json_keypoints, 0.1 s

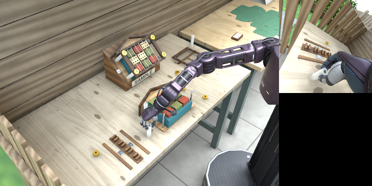R 658 73 82, 0 0 -100, 97 25 0, 15, tips 13 23 105, 20 50 105, 5 51 105, -8 34 55, -18 33 49. Base. Camera 718 924 1076, -1 -74 -67, -100 2 0
{"arm": {"points": [657.9, 73.4, 201.9, 640.8, 69.0, 81.9, 674.8, 77.7, 81.9], "thumb": [12.7, 23.3, 104.6], "index": [20.1, 50.5, 105.5], "middle": [5.3, 51.4, 105.3], "ring": [-7.9, 34.1, 55.1], "little": [-18.3, 33.0, 49.4]}, "base": [0.0, 0.0, 0.000]}

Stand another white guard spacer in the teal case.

{"arm": {"points": [654.3, 71.2, 230.7, 644.6, 68.6, 110.7, 664.0, 73.6, 110.7], "thumb": [13.7, 36.5, 100.8], "index": [19.1, 45.4, 103.6], "middle": [4.6, 46.2, 103.2], "ring": [-8.0, 34.1, 52.1], "little": [-17.3, 33.0, 47.5]}, "base": [-0.1, -0.1, 0.000]}
